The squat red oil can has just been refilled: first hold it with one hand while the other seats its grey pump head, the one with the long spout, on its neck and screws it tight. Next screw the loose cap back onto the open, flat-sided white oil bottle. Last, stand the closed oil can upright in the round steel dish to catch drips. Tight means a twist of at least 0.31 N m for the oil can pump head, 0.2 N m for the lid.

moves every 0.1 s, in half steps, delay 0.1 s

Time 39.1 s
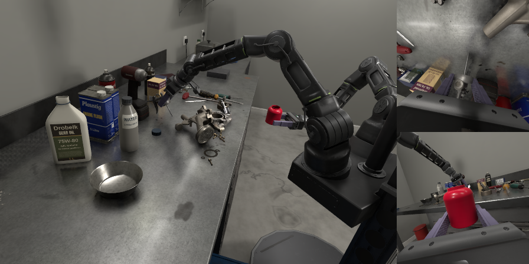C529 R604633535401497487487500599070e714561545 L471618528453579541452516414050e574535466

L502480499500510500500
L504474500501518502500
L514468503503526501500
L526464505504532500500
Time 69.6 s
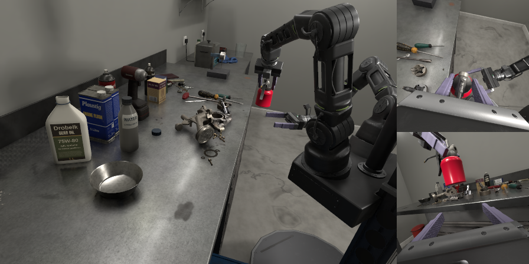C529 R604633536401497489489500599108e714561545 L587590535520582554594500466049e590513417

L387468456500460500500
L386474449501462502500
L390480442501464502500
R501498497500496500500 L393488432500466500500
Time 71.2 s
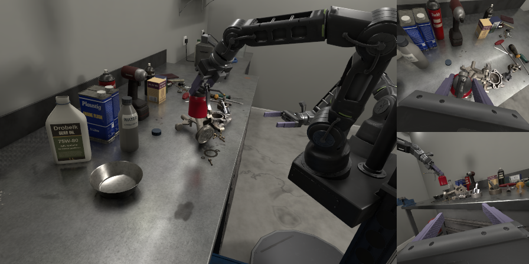C529 R604633535405497469469500595108e709561546 L507580464463582545577499564049e608514397

L474510377498466501500e529498504
L482516376500464500500
L489522376500460500500
L496528377500456500500
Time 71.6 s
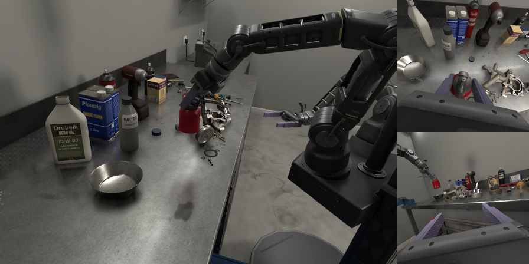C529 R604633535405497469469500595108e709561546 L501583437453582533557499582049e615514397

L501530380498456501500
L506530382497454499500
L503532385499452498500
L493534391500450500500
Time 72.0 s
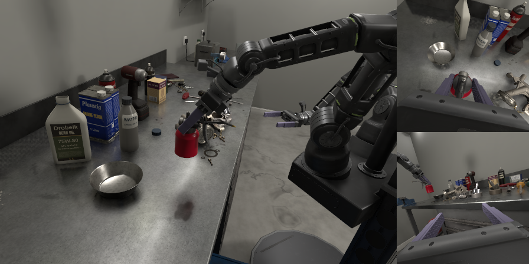C529 R604633535405497469469500595108e709561546 L500590410445582515526500596049e620513400

L479534395500450500500
L462532395499452498500
L450534397497454499500
L445538407498458501500
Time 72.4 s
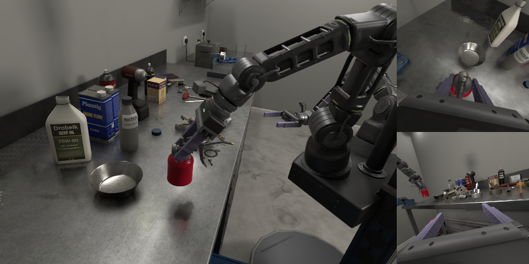C529 R604633535405497469469500595108e709561546 L495598386444582494489500599049e611511406

L450540421501466502500
L462540440500474500500
L477536462498482501500
L490530485
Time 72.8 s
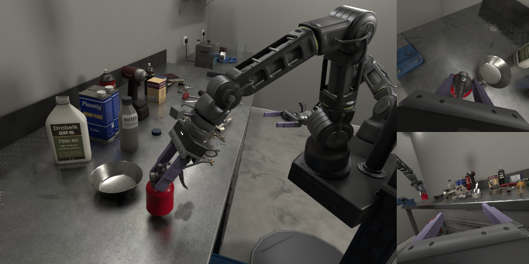C529 R604633535405498469469500595108e709561546 L485607369447583479463500593049e592514408

L499522496
L502512499500500500500
L503504501
L503504501
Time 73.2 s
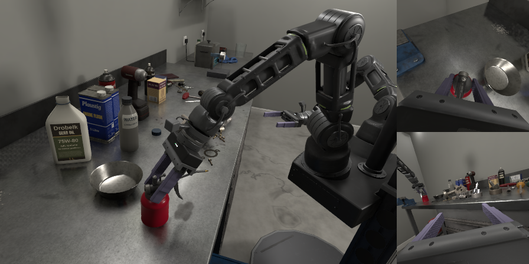C529 R604633535405497469469500595108e709561546 L483613366448582477460500592049e588515408

hold
hold
L502498499500500500500
hold
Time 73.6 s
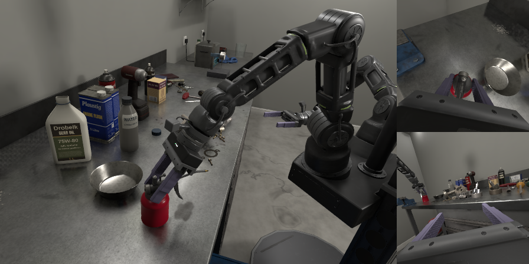C529 R604633535405497469469500595108e709561546 L483613366448582477460500591049e587515408

hold
hold
L502496499
hold
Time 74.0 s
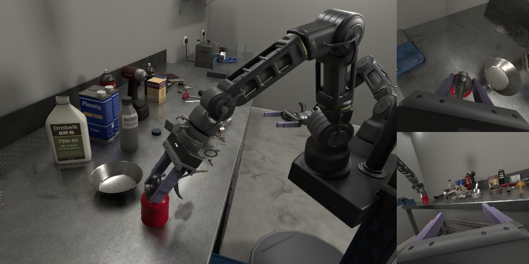C529 R604633535405497469469500595108e709561546 L483613366448582477460500591049e588515408

hold
hold
L502498499500500500519
hold
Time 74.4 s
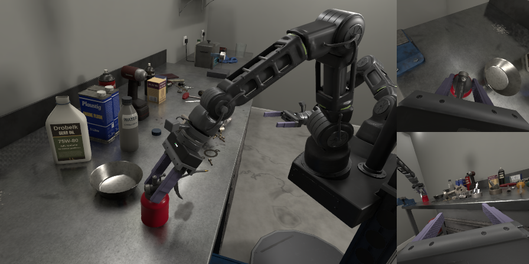C529 R604633535405497469469500595108e709561546 L483612366448582477460500591049e588515408

hold
hold
hold
hold
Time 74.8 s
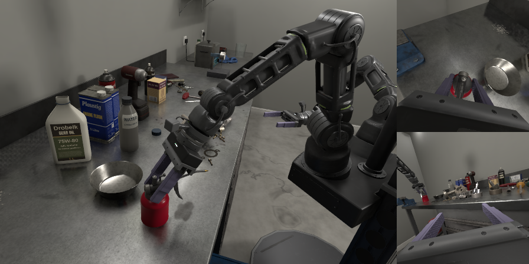C529 R604633535405497469469500595108e709561546 L483612366448582477460500591051e588515408

hold
hold
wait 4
L503498501
L503484503
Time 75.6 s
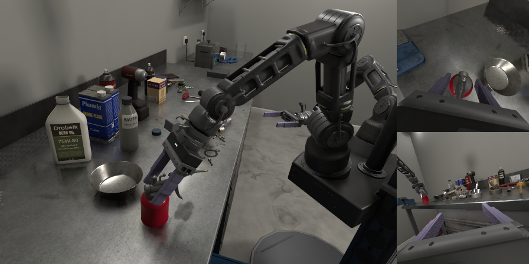C529 R604633535405497469469500595108e709561546 L483612366448582476460500591068e588515408

L504464500
L504442500
L502428506500500500497
L491422514501500502500
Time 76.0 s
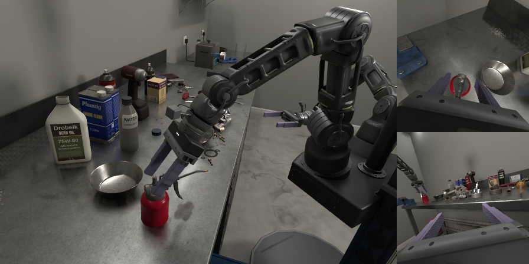C529 R604633535405497469469500595108e709561546 L483603367448582476460500591068e591514408

L478426526500502504500
L458438542497502510500
L441450559496504512500
L427464571495504515500
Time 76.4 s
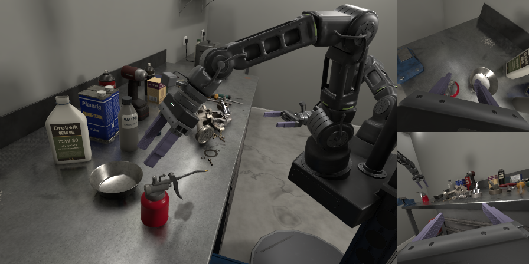C529 R604633535405497469469500595108e709561546 L476588374443579476461500592065e595513409

L418470576494504517500
L414474578494504517500
L415474580494506517500
L417476579494506517500
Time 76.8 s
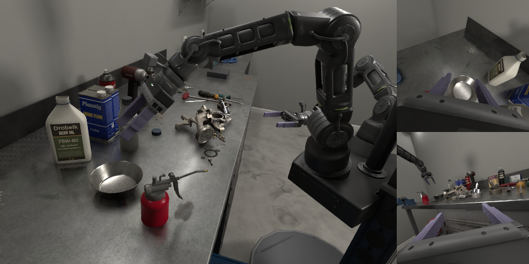C529 R604633535405497469469500595108e709561546 L458582392434571475464499593065e587515411

L417474581495504519500
L415474580495504519500
L417474579492504518500
L419474578492504518500
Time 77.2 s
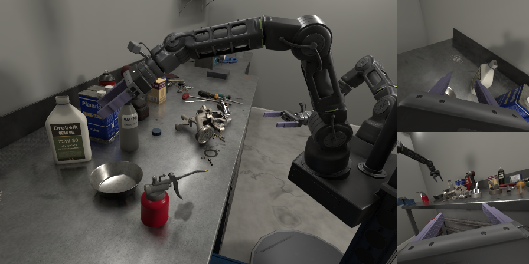C529 R604633535405497469469500595108e709561546 L439577410425561474467499594065e574521414

L422474575494504517500
L433476564495504515500
L447480550496504512500
L465486533497504510500
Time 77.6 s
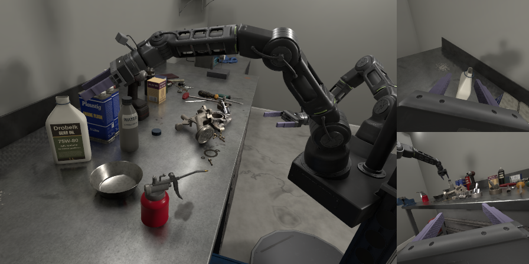C529 R604633535405498469469500595108e709561546 L422572426418551474469500595065e561530422

L481490518498502507500
hold
L501496502
L502498499498500501500
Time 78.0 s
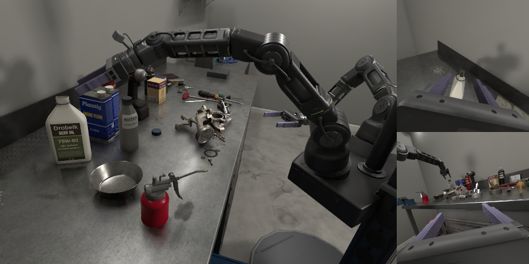C529 R604633535405497469469500595108e709561546 L418571429416548474470500595065e557534425

hold
hold
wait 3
L506496498
hold
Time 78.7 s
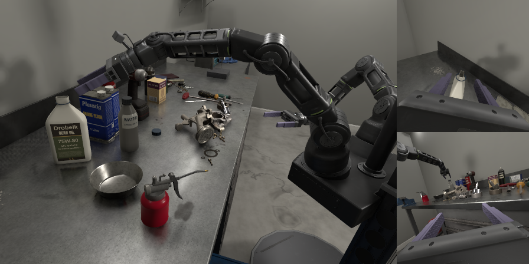C529 R604633535405497469469500595108e709561546 L418571429416547474470500595065e557534425

hold
hold
L499500496500500500480
L492502495
L482508492
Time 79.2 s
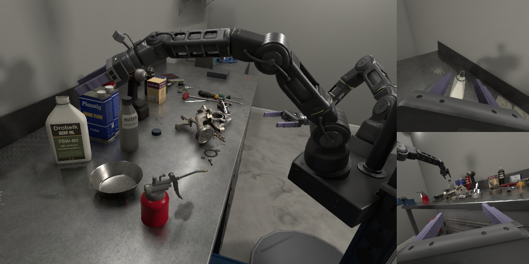C529 R604633535405497469469500595108e709561546 L418571429416547474470501595065e557534425

L477512490500502500500
L470516488
L464518484501502502500
L466518485
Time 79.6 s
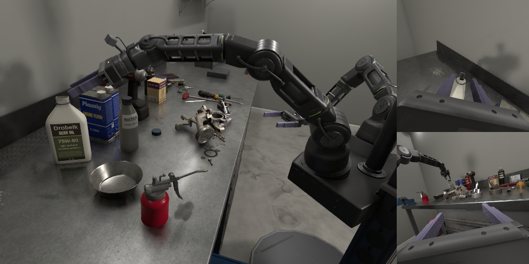C529 R604633535405497469469500595108e709561546 L412574427416548474471501596045e552540426

L473514487
L482508492
L489504494
L497500497
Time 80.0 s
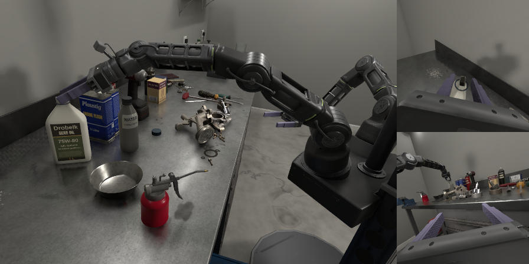C529 R604633535405498469469500595108e709561546 L405578425416547475472500596045e546548426

hold
hold
L502496499500502500460
L502496499500502500460
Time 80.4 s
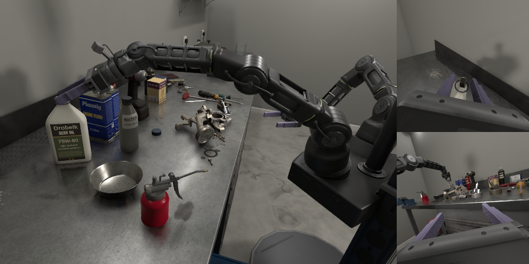C529 R604633535405497469469500595108e709561546 L405578424415547475472500596045e546550426

L504498499500500500460
hold
hold
L504496499501500502464
